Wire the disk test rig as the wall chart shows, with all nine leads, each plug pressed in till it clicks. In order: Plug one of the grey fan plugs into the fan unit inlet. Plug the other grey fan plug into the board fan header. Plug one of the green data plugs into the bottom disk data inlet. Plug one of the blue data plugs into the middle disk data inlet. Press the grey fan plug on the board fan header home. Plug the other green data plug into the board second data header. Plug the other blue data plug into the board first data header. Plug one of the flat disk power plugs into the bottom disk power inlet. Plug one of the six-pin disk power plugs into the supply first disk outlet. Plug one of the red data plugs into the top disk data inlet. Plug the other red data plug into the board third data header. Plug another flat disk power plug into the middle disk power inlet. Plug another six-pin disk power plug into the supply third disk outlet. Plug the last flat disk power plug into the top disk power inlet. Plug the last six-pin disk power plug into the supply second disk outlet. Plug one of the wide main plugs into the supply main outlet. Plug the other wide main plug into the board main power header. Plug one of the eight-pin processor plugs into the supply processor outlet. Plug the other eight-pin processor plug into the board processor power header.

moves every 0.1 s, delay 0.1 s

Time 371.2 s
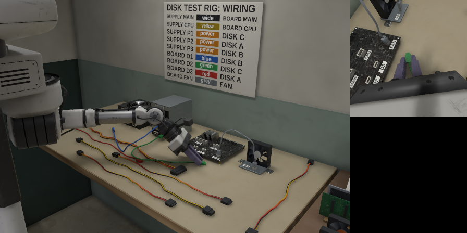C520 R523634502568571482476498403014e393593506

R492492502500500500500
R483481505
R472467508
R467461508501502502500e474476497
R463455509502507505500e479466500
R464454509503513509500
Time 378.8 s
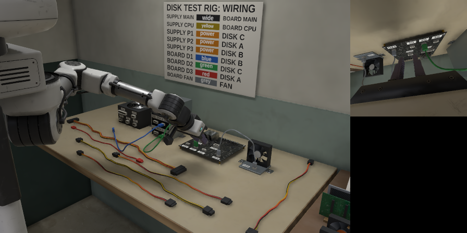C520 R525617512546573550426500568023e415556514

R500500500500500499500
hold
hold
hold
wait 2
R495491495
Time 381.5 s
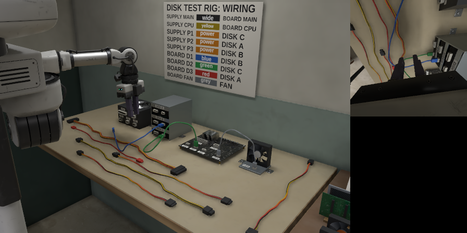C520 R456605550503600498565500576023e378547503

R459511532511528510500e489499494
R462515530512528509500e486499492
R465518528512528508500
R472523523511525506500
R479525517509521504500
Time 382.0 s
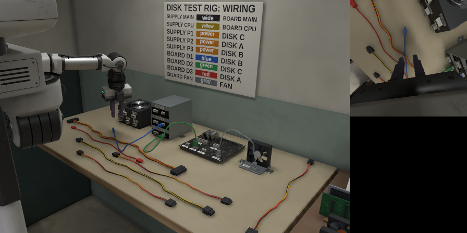C520 R438613564493598518592500538023e370548499

R489525509506514502500
R495520504504507501500
R499512501502503501500
hold
hold
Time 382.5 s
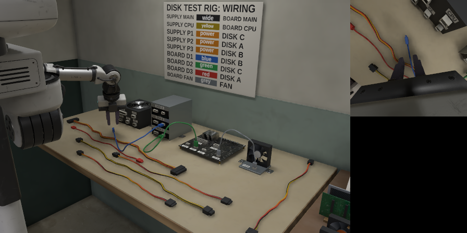C520 R435621567493597525597500525023e367553498

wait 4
R499508503500501499494
R498516507e503507503
R497524510500502500500
R497526511500502500500
R498524510500502500500
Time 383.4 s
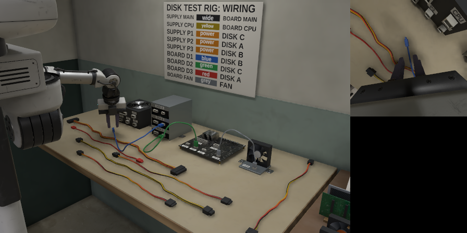C520 R434628570494597525597500523017e368557499

R498520508
R499513505500501500500
R499508502
R500503501
hold
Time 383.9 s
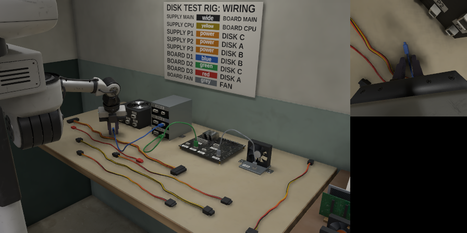C520 R434635573495597525598500522017e369561500

hold
R500502501500500500482
hold
hold
hold
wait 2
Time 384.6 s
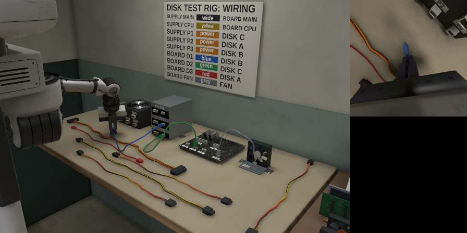C520 R433635573495597525598500522004e369561500

hold
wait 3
R501489497
R502475494500499499500e497484497
R501459492500497500500e497475496
R498454495500493500500e498475496
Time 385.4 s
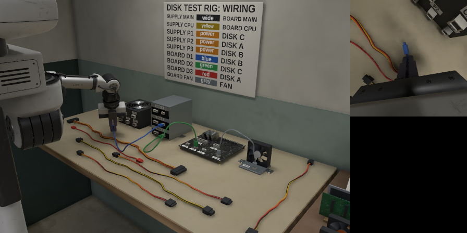C520 R434627571495597525597499523004e368556499

R485466514500486500500e504484501
R472486535499479500500e512496507
R463501550499476500500e520505513
R462507553500476500500e525510516
R462511553501476500500e530513517
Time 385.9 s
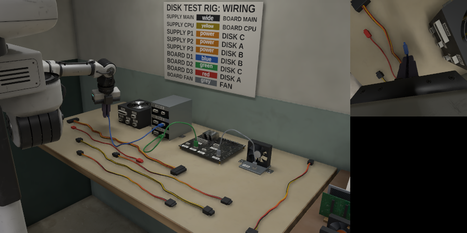C520 R421619587487597520584500554004e375554502

R464515549501476501500
R473525537501481501500
R484534523501487501500
R493534510501493501500
R498525504
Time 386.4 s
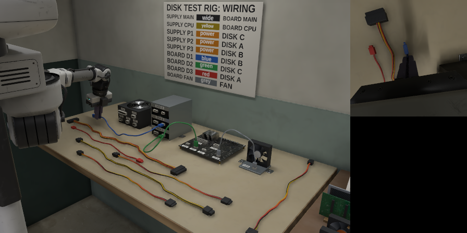C520 R410632603481597516566500575004e390564509

R500513501
R500505500
hold
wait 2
R500500500500500500518
hold
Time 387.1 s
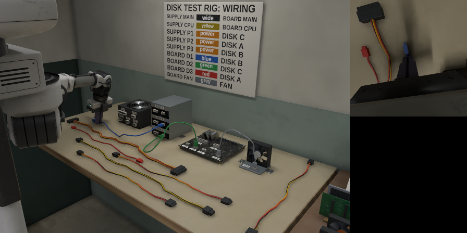C520 R410635603481597516565500576004e390566510

hold
hold
hold
hold
hold
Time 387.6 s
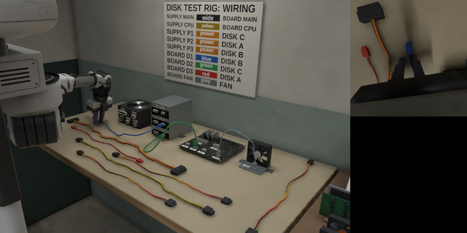C520 R410635603481597516565500576022e390566510

hold
hold
hold
hold
R500488500503500501503
